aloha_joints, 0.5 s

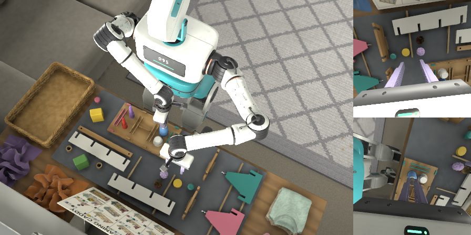R joints 133 -12 -117 101 -45 55 166, 304 90 132, 0 0 -100, 98 18 0, 14. L joints 107 49 -106 103 -80 84 -126, 460 240 128, 0 0 -100, 4 -100 0, 53. Torso joints 288. Base. Camera 903 443 1583, -40 -20 -89, -49 87 3
[1.869, 0.859, -1.852, 1.796, -1.393, 1.473, -2.204, 0.42, 2.327, -0.204, -2.051, 1.757, -0.793, 0.959, 2.901, 0.11, 0.288, 0.000, 0.000, 0.000]

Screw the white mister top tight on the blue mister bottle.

[1.869, 0.858, -1.852, 1.795, -1.393, 1.473, -2.204, 0.42, 2.294, -0.187, -2.025, 1.758, -0.840, 0.988, 2.740, 0.23, 0.288, 0.000, 0.000, 0.000]
